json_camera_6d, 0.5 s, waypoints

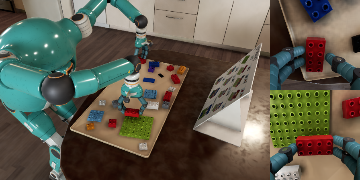R -12 90 977, 0 79 61, -98 -13 17, 59, tips 0 -38 146, 12 37 147, -12 37 147. L 36 -196 1377, 0 78 62, -61 49 -62, 36, tips 0 27 145, 12 -26 147, -12 -26 147. Base. Camera 722, 0 -79 -62
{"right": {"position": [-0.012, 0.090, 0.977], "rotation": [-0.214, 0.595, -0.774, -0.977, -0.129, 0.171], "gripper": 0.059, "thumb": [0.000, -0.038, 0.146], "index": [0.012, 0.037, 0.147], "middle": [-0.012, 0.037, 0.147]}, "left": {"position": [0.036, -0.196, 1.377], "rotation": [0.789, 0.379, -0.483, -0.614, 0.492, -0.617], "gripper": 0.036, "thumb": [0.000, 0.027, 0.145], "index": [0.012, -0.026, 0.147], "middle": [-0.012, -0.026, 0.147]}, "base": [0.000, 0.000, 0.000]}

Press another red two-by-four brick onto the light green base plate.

{"right": {"position": [-0.012, 0.099, 0.983], "rotation": [-0.216, 0.597, -0.773, -0.976, -0.130, 0.172], "gripper": 0.042, "thumb": [0.000, -0.010, 0.137], "index": [0.012, 0.014, 0.142], "middle": [-0.012, 0.014, 0.141]}, "left": {"position": [0.036, -0.197, 1.376], "rotation": [0.789, 0.376, -0.486, -0.614, 0.486, -0.622], "gripper": 0.036, "thumb": [0.000, 0.027, 0.145], "index": [0.012, -0.026, 0.146], "middle": [-0.012, -0.026, 0.146]}, "base": [0.000, 0.000, 0.000]}
